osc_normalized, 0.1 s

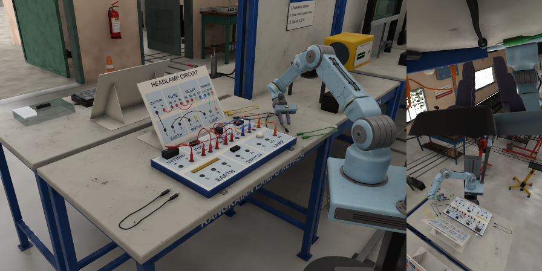R 383 -333 9, -27 76 -58, -94 -35 -1, 23. Base. Camera 335 1231 666, 24 -87 -43, -96 -27 0

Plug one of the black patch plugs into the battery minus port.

[-0.021, 0.034, -0.031, 0.000, 0.000, 0.000, 0.37, 0.000, 0.000, 0.000]
